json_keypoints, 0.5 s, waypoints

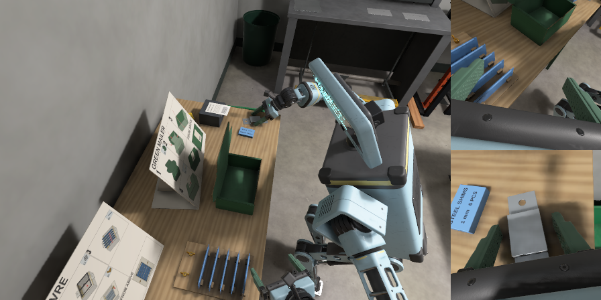R 590 -251 866, 64 39 -66, 52 -85 0, 70. L 260 483 1033, 61 -60 -53, -70 -71 0, 110. Base. Camera 290 778 1833, 27 -60 -76, -90 -44 2
{"right": {"points": [514.0, -298.2, 946.1, 566.9, -213.0, 866.3, 614.0, -289.7, 866.4]}, "left": {"points": [187.6, 554.3, 1096.3, 215.0, 436.4, 1033.1, 306.0, 529.2, 1033.1]}, "base": [0.0, 0.0, 0.000]}

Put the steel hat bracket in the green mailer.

{"right": {"points": [513.9, -298.2, 946.1, 578.8, -232.4, 866.3, 602.0, -270.3, 866.4]}, "left": {"points": [186.3, 553.5, 1095.4, 215.5, 435.8, 1032.9, 305.2, 529.9, 1032.6]}, "base": [0.0, -0.2, 0.000]}
